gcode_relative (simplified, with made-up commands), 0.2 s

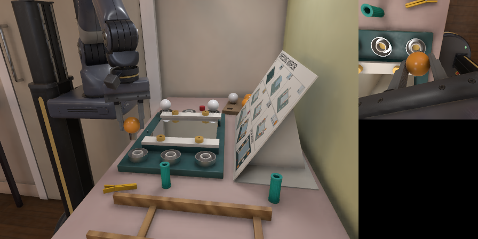R 314 -332 126, 0 -1 -100, -95 -33 0, 41. Base. Camera 560 -893 375, -19 91 -37, 98 18 -5

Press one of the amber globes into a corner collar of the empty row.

G91 G1 X-0.1 Y-0.1 Z-6.7 A0.0 B0.0 C0.0 S32.2
